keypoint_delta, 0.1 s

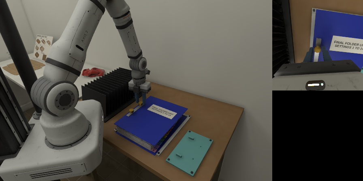R -16 526 803, -1 100 0, 89 0 -46, 30. Base. Camera 609, -4 49 87, 100 8 0

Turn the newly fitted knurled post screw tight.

R500505501499501497501500500 B500500500
